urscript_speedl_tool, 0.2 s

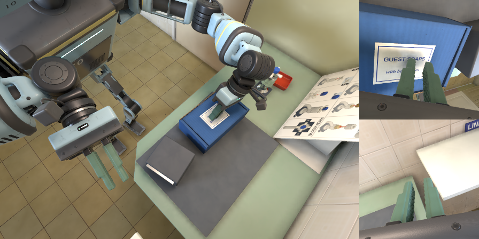R -104 356 50, 53 32 -79, -83 1 -55, 15. L 135 563 287, -36 90 -25, -69 -44 -57, 13. Base. Camera 672, 3 90 43, 100 -3 0

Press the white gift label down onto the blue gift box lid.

speedl(in_tool([0.000, 0.000, 0.000, 0.00, 0.00, 0.00]), a=5) # right
rq_move(219) # right
speedl(in_tool([0.000, -0.067, -0.005, 0.00, 0.00, 0.00]), a=5) # left
rq_move(225) # left
set_base([0.000, 0.000, 0.00])
